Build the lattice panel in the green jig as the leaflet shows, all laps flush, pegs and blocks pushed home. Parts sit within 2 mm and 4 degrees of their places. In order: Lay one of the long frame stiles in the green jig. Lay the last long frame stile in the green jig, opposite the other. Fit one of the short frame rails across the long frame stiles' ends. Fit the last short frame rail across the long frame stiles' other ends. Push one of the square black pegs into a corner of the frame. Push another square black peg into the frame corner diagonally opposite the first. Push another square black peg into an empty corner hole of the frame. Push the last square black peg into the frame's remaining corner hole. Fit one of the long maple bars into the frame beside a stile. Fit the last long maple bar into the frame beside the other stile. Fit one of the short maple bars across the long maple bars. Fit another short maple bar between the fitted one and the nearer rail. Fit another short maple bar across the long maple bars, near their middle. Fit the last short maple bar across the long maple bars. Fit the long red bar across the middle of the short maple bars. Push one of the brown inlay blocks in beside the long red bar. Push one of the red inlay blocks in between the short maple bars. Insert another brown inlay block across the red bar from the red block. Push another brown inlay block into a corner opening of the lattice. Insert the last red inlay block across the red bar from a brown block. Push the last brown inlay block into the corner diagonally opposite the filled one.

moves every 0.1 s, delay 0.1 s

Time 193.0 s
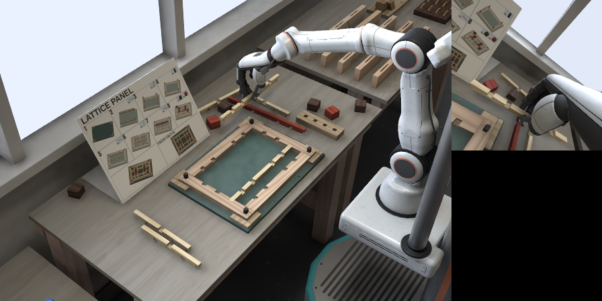C542 R521811665498600501425498566009t521551677i533580679m508581678r486561580l469560572e627715585

R507501446499499499500
R499500446499498499500
R490500447
R483500448
R477501449499499499500
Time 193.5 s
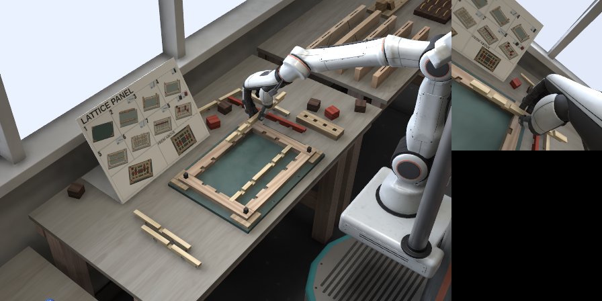C542 R523811636499600502424498565009t521551677i533580679m508581678r486561580l469560572e641713574

R474501450499498500500
R474503453
R475504456498498500500
R478508463
R484510473499499501500
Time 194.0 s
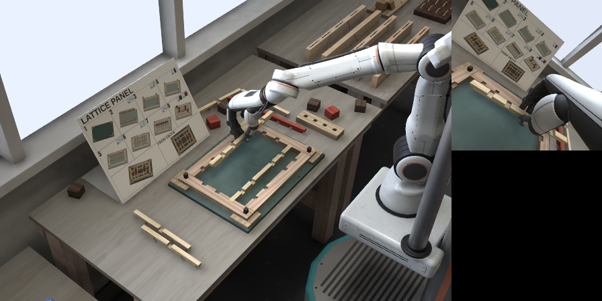C542 R510812610499600502423498563009t521551677i533580679m508581678r486561580l469560572e636713575

R491511484
R497509493
R500505498
hold
hold
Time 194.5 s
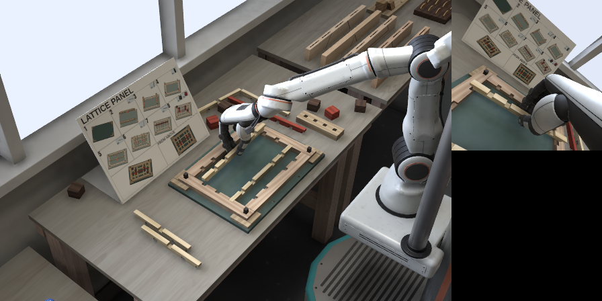C542 R505817602499600501422498563009t521551677i533580679m508581678r486561580l469560572e630713575

hold
hold
hold
R501500502
hold
hold
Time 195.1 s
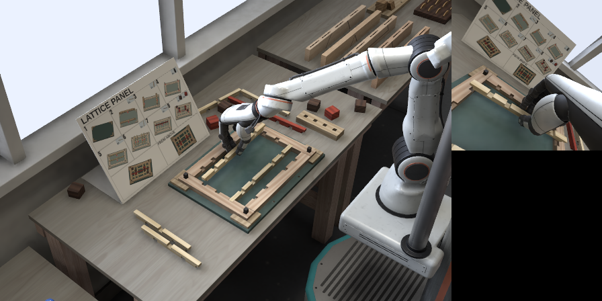C542 R505817602499600501422498563009t521551677i533580679m508581678r486561580l469560572e631713575

Rt503515495
hold
hold
hold
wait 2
R503500499498500498500
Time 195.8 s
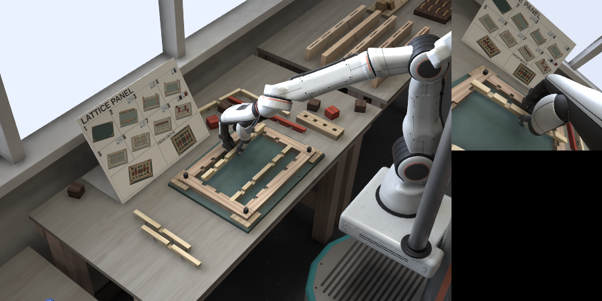C542 R505817602499600501422498563009t522551676i533581679m508581678r486561580l469560572e630713575

R505501498495501496500
R504503500494501494500
R501505500495500494500
R500505500
R500504500499500499500
